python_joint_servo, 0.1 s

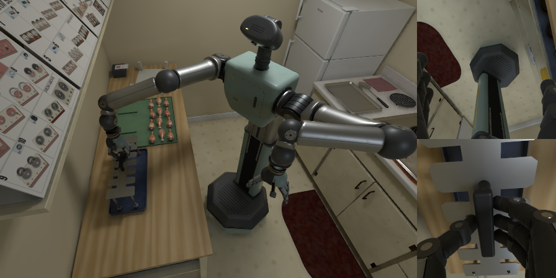R joints 104 -8 128 57 66 25 71, 690 -309 203, 7 8 -99, -85 52 -2, 14, tips 0 -18 145, 23 15 146, 0 14 146, -23 14 146. L joints 156 68 -140 138 -84 24 -90, 355 342 331, 0 0 -100, 48 -88 0, 126, tips 0 76 145, 23 -74 147, 0 -74 147, -23 -74 147. Torso joints 869. Base. Camera 830 501 1106, -46 -50 -74, -74 67 1
right.servo_j([1.814, -0.144, 2.242, 1.002, 1.160, 0.434, 1.232])
right.gripper.move(0.014)
right.move_thumb(0.000, -0.018, 0.145)
right.move_index(0.023, 0.015, 0.146)
right.move_middle(0.000, 0.014, 0.146)
right.move_ring(-0.023, 0.014, 0.146)
left.servo_j([2.728, 1.181, -2.443, 2.412, -1.463, 0.417, -1.566])
left.gripper.move(0.126)
left.move_thumb(0.000, 0.076, 0.145)
left.move_index(0.023, -0.074, 0.147)
left.move_middle(0.000, -0.074, 0.147)
left.move_ring(-0.023, -0.074, 0.147)
torso.move(0.869)
base.move(0.000, 0.000, 0.000)

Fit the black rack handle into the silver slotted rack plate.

right.servo_j([1.813, -0.136, 2.243, 1.002, 1.163, 0.429, 1.227])
right.gripper.move(0.000)
right.move_thumb(0.000, 0.002, 0.136)
right.move_index(0.023, 0.006, 0.143)
right.move_middle(0.000, 0.001, 0.140)
right.move_ring(-0.023, 0.002, 0.142)
left.servo_j([2.728, 1.183, -2.443, 2.415, -1.463, 0.417, -1.564])
